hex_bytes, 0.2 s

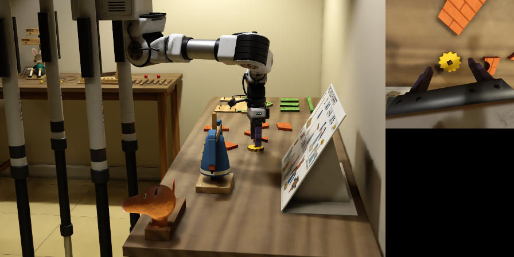R 210 556 1897, 0 100 -1, -6 1 100, 86. Base. Camera 594, -1 26 97, 100 2 0

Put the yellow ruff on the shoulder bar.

80780B8A97FF8007E43FC800800800
